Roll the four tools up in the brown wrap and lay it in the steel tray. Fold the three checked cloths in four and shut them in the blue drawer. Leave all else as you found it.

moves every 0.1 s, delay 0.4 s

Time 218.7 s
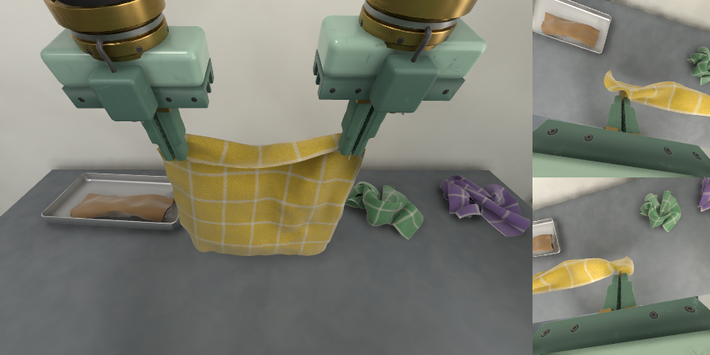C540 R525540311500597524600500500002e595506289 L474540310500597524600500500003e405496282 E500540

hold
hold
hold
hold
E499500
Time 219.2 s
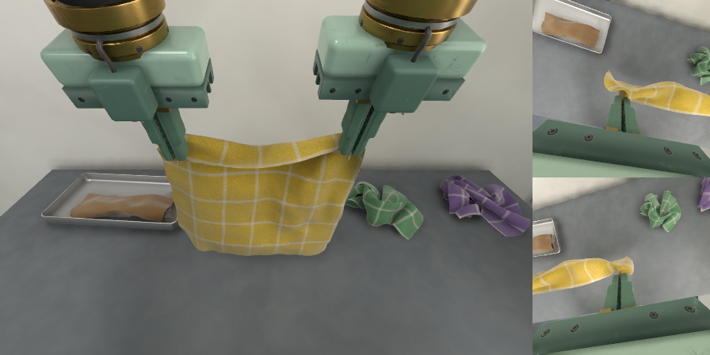C540 R525540311500597524600500500002e595506289 L474540310500597524600500500003e405496282 E500540

E488499
E465498
E434496
E402494
E374492
E352491
E339491
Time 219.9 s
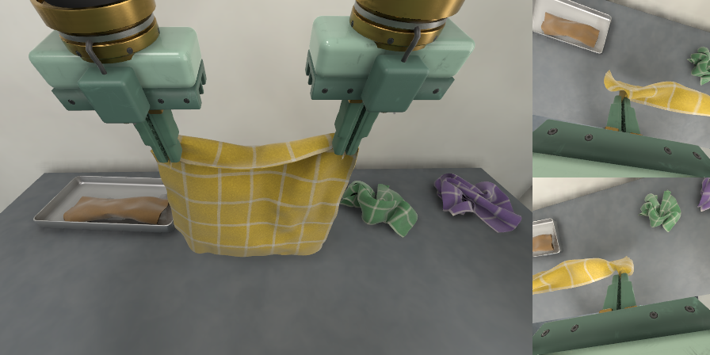C540 R522540312499597524600500504002e592506293 L471540309499597524600500504003e402497278 E498540

E336491
E342491
E357492
E380493
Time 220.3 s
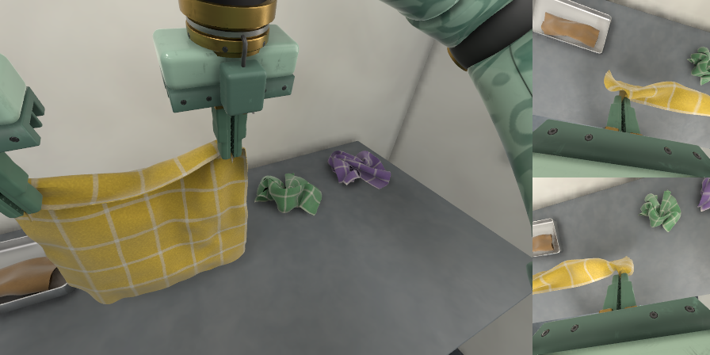C538 R483540312488597521587500549002e554507327 L438540287488597521587500549003e391497229 E471538

E410495
E445497
hold
hold
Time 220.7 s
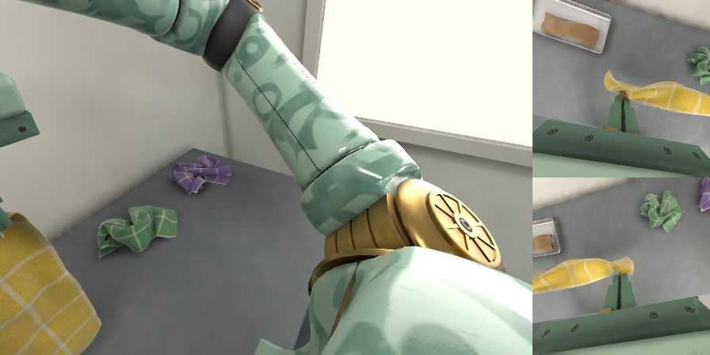C536 R435541283478597509538500592002e482508339 L416541236478597509538500592003e415498161 E432536

hold
hold
hold
hold
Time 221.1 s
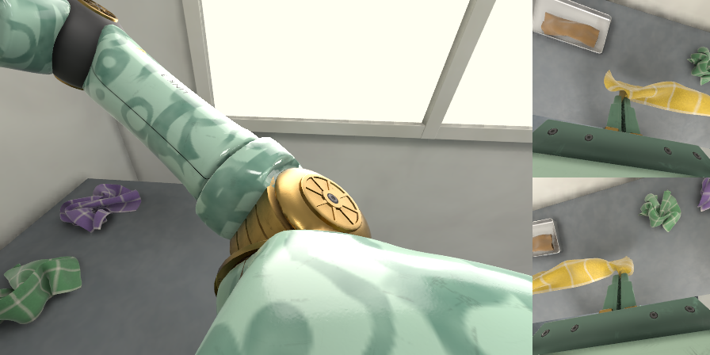C535 R422541260476597502508500600002e449508328 L418541210476597502508500600003e440498138 E415535

hold
E508500
E523500
E544500
E567500
E591500
E613500
